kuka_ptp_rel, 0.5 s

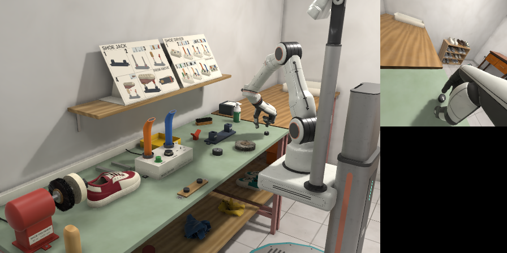R joints 32 25 108 -71 58 119, 487 -435 66, 19 -16 -97, -55 -84 2, 26, tips 21 33 177, 21 100 178, 9 62 105, -14 57 94, -30 56 85. Torso joints 465. Base. Camera -459 1454 762, 59 -74 -32, -78 -63 0

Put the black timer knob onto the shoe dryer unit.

PTP_REL {A1 0.41, A2 0.30, A3 0.48, A4 -0.23, A5 0.28, A6 2.29}
GRIP(26.1)
